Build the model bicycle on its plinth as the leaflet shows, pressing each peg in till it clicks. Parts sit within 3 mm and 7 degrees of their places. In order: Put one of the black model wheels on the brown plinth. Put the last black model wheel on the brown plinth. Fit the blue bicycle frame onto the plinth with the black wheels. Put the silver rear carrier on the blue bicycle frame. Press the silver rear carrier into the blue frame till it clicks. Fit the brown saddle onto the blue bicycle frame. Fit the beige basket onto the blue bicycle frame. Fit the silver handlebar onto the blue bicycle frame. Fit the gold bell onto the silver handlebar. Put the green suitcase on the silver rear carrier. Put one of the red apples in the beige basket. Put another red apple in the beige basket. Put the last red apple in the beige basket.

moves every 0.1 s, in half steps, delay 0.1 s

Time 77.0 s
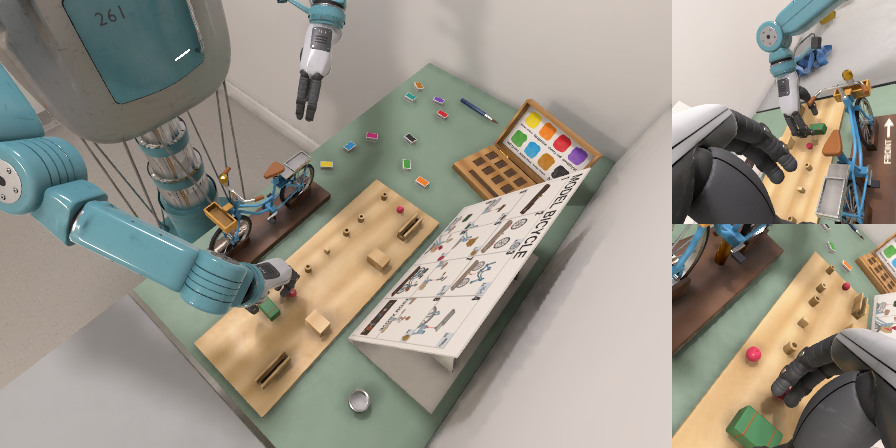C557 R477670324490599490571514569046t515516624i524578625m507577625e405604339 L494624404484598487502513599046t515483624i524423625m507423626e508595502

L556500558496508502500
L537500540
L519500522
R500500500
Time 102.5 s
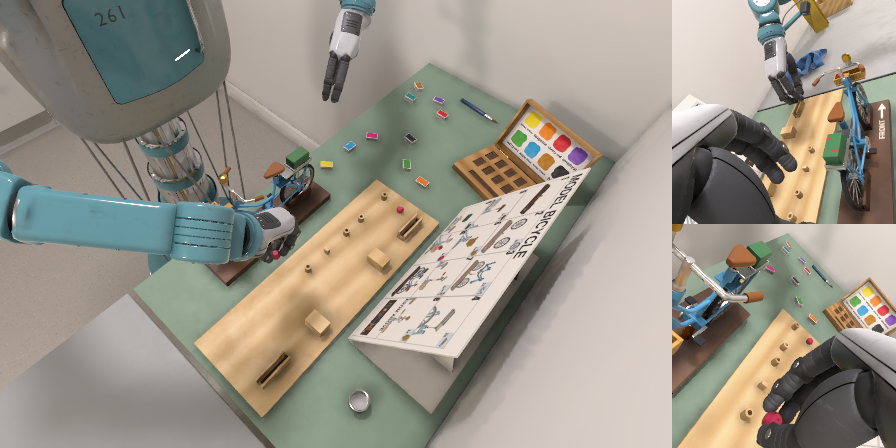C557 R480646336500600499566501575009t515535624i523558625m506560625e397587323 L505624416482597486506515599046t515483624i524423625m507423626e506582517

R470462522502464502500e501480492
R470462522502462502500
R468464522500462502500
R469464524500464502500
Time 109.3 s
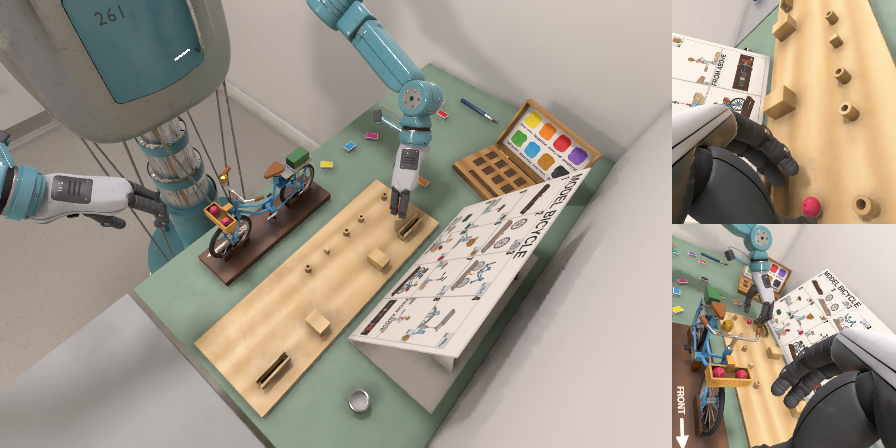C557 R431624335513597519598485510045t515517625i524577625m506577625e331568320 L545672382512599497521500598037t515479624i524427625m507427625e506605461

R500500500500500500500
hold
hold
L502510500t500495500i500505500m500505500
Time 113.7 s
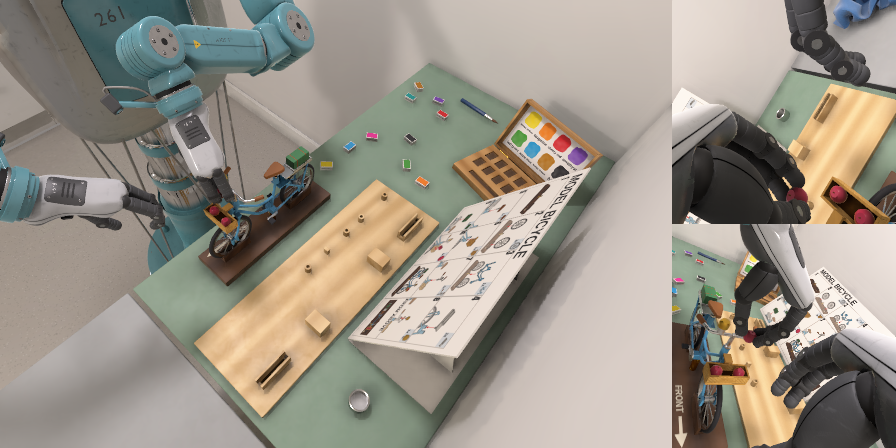C557 R431624334514597519598485509045t515517625i524577625m506577625e330568320 L457631354511599507447500585009t515465624i524441625m506441625e481606426

L496540500e513496504
L500518500e508498503
L500504500500500502500
hold
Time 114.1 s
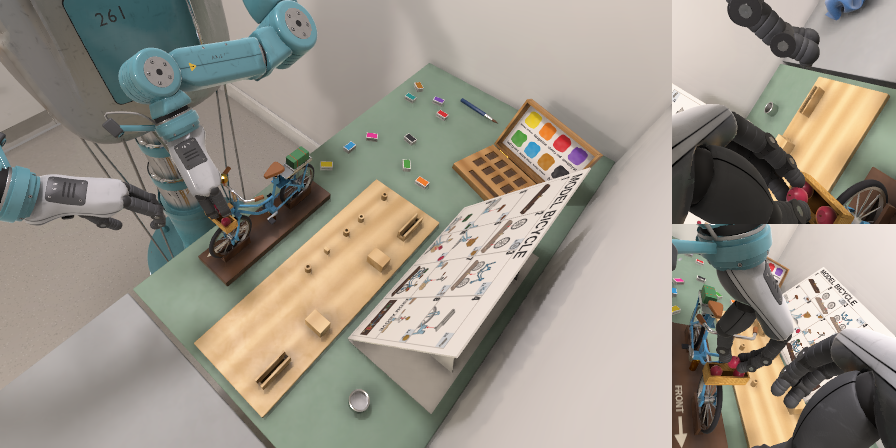C557 R431624335514597519598485509045t515517625i524577625m506577625e330568320 L455639353511599507446500584009t515465624i524441625m506441625e483605426

hold
L502506500t500495499
L502510500i500503500e508494501
L502512500t500496500i500502500e512488499
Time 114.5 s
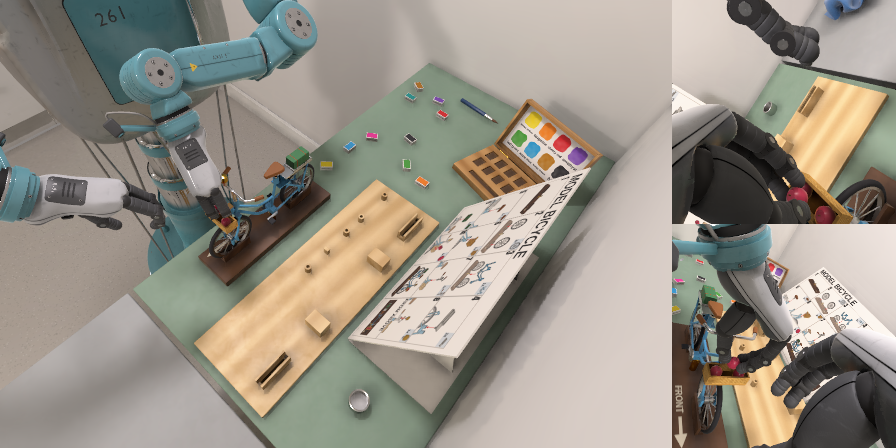C557 R431624335514597519598485509045t515517625i524577625m506577625e330568320 L455640353510599507446500584009t515465624i524441625m506441625e483605427

L502510500t500497499m500502499e510490499
L500508500t500497499e506496499
hold
Lm500501499
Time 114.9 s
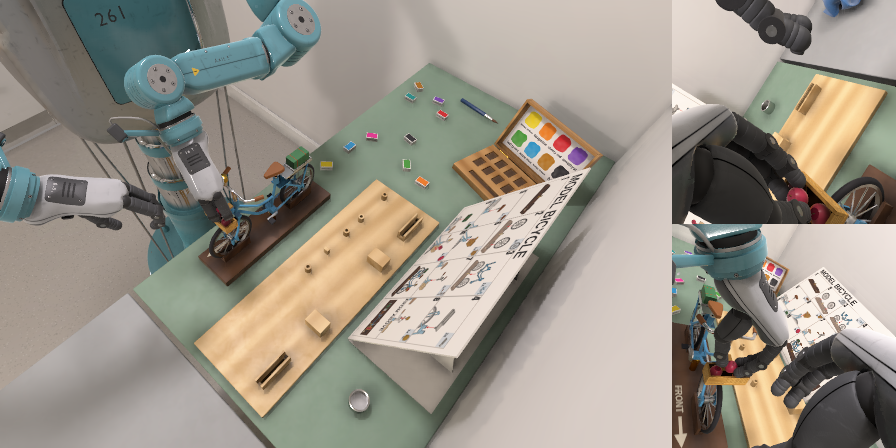C557 R431624335514597519598485509045t515517625i524577625m506577625e330568320 L455642353510599507446500584009t514466624i524442626m506442625e484603426

hold
hold
Lt500499500i500501500m500501500
L500502500t500501500i500501500m500501500e506492497
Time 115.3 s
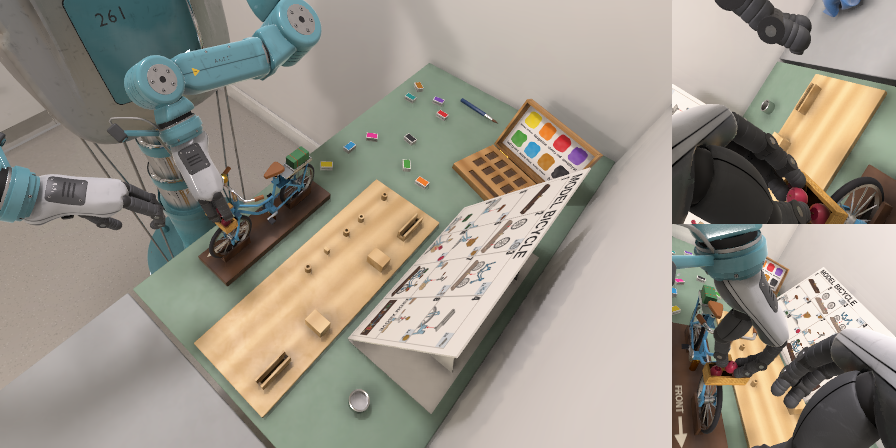C557 R431624335514597519598485509045t515517625i524577625m506577625e330568320 L455642353510599507446499584010t514466624i524442626m506441625e485603426

Li500499500m500499500e506490497
Lt500502500i500498500m500498500
Lt500503500i500497500m500497500
L500498500t500504500i500497500m500497500
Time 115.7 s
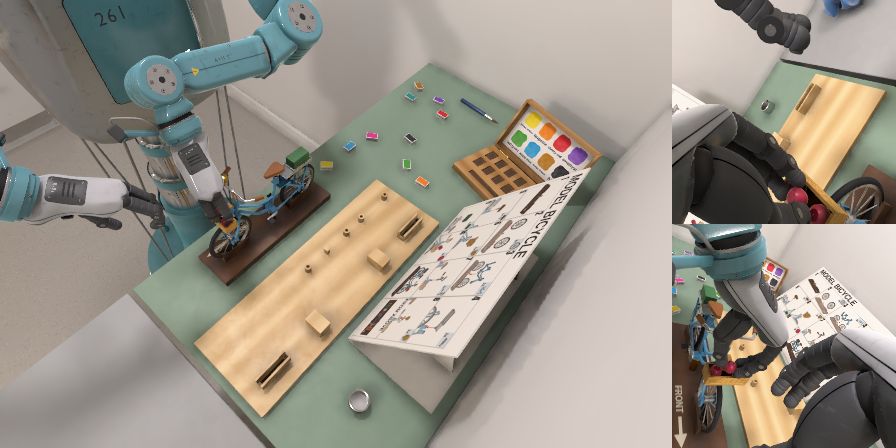C557 R431624335514597519598485509045t515517625i524577625m506577625e330568320 L455642353510599507446499584012t514467624i524441626m506440625e485602426

L500478500t501510500i500491500m500492500e511482493
L500452500498502500500t501516500i500486500m500487500e524458485
L502428504496508502500t501513500i500486500m500487500e535446488
L508414513497512504500e540454501
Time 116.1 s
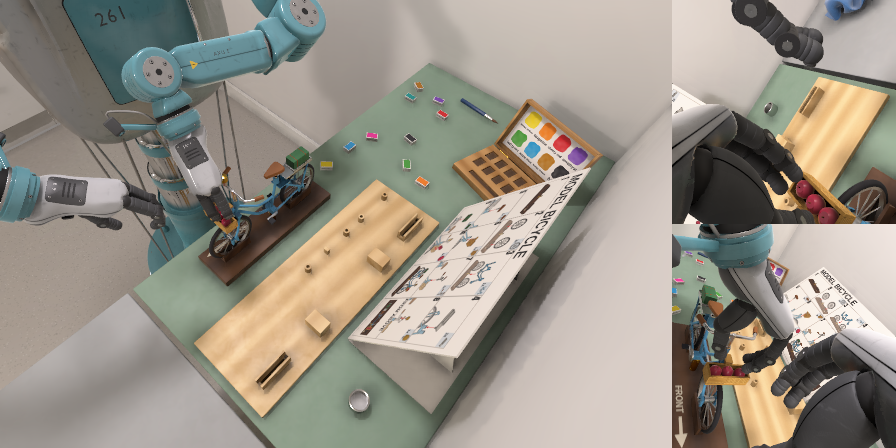C557 R431624335514597519598485509045t515517625i524577625m506577625e330568320 L455637353510599506446500584029t515476624i524432626m506432625e488598424

R500500500 L522416534495516507500t500502500e554468526
L539430554493520509500e569480556
L555454570493524511500
L564478579493526511500
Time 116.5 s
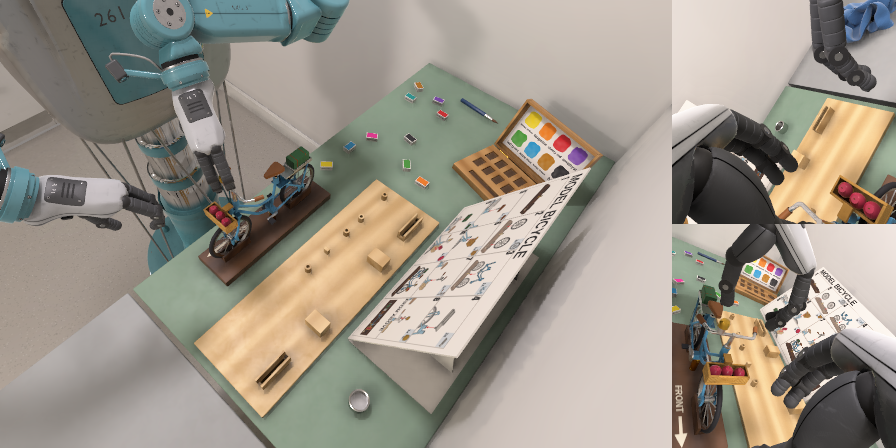C557 R431624334514597519598484509045t515517625i524577625m506577625e330568320 L459620360506600501456502590045t515483624i524423626m506424625e499590429

L567496582491526511500
L569508582491526511500e553512653
L569514582491528511500
L569518582491528511500
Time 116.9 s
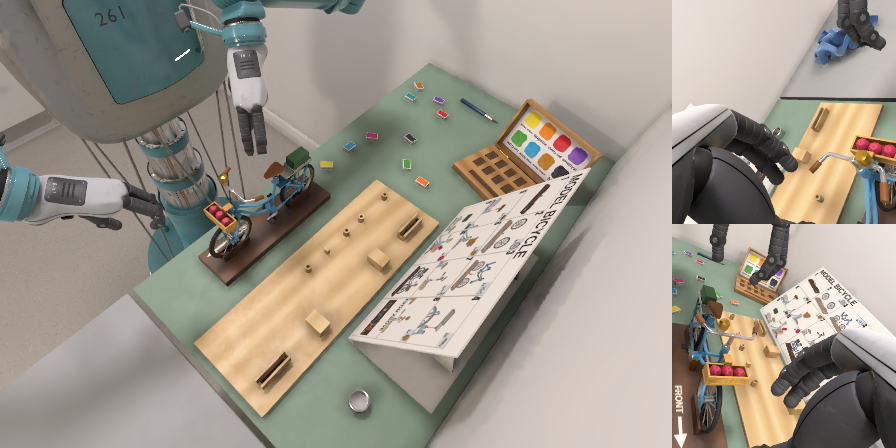C557 R431624335514597519598484509045t515517625i524577625m506577625e330568320 L473618376498600494474505596045t515483624i524423626m506423625e513592457

L566520580491526509500
L566520580493524509500
L566520580493522511500
L568516580493520509500
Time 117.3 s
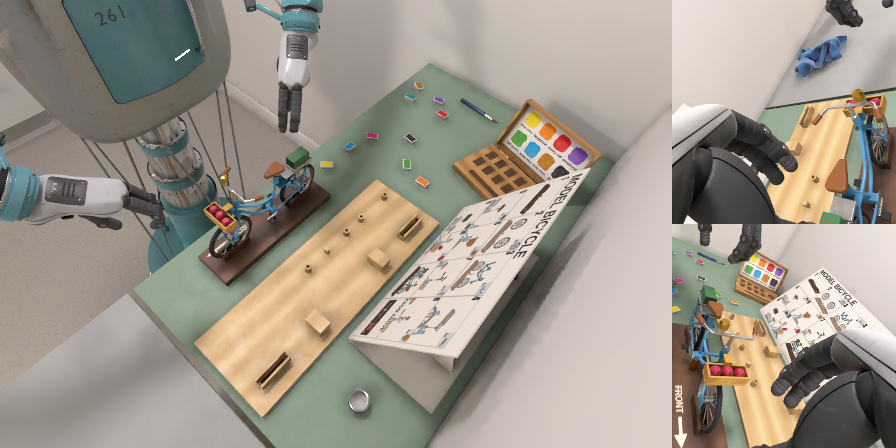C557 R431624335514597519598484509045t515517625i524577625m506577625e330568320 L487622394489599489493510599045t515483624i524423626m506423625e516586491

L568512578493516507500
L563508573495514505500
L549502556
L533498540
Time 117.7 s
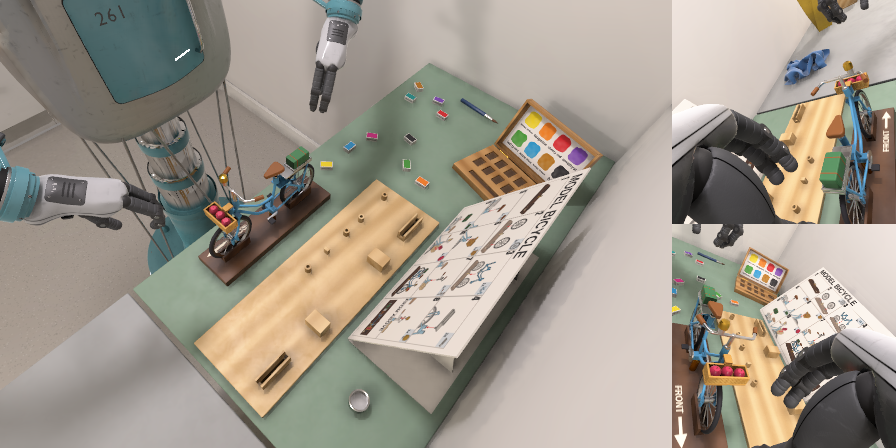C557 R431624335514597519598484509045t515517625i524577625m506577625e330568320 L500625410482597486505515599045t515483624i524423626m506423625e512575512

L517498520
L505500507
hold
hold
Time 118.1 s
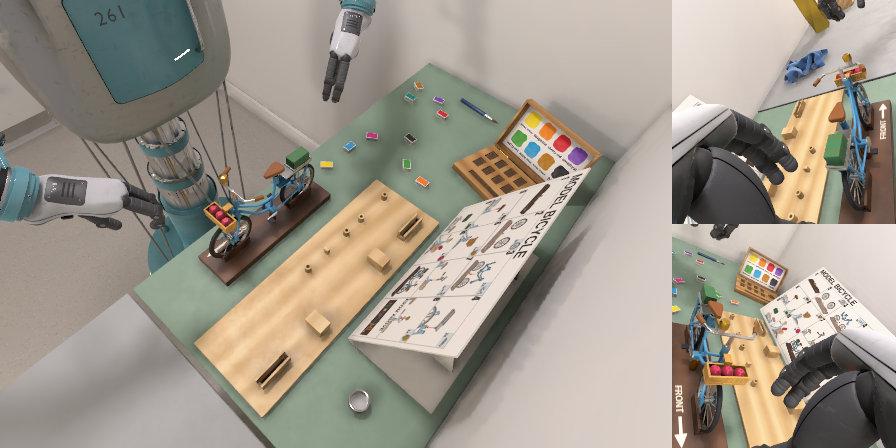C557 R431624335514597519598485509045t515517625i524577625m506577625e330568320 L505624416482597486506516599045t515483624i524423626m506423625e510571517

hold
hold
hold
hold
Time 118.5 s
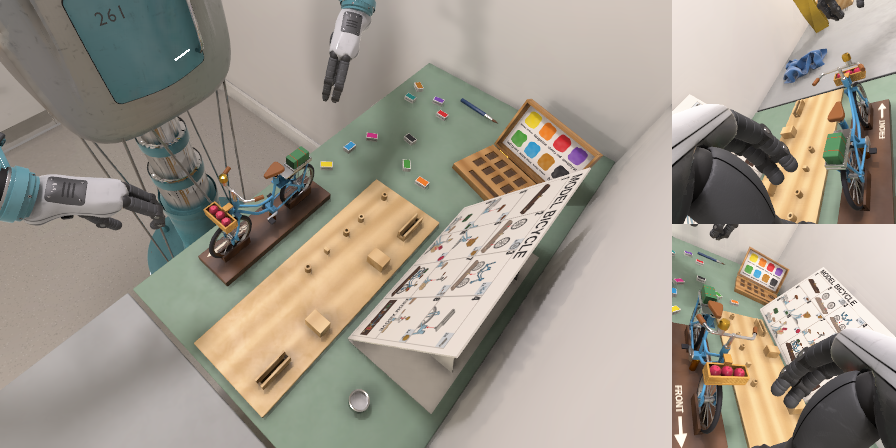C557 R431624335514597519598485509045t515517625i524577625m506577625e330568320 L505624416482597486506515599045t515483624i524423626m506423625e510571517

hold
hold
hold
hold
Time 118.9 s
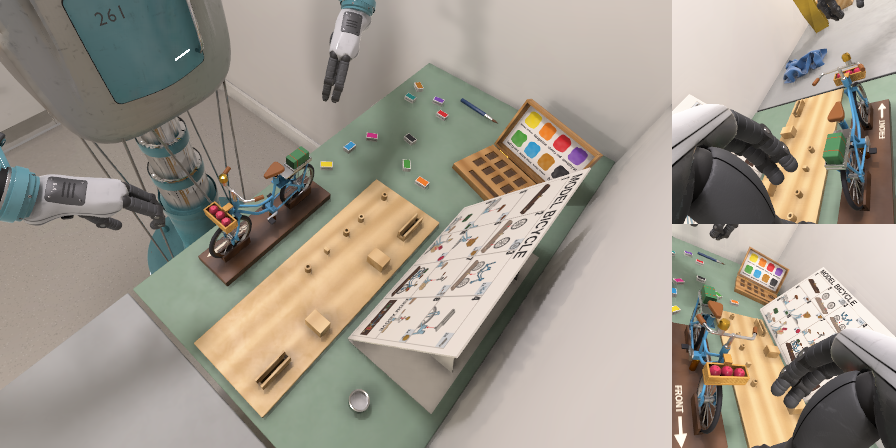C557 R431624335514597519598485509045t515517625i524577625m506577625e330568320 L505624416482597486506515599045t515483624i524423626m506423625e510571517

done
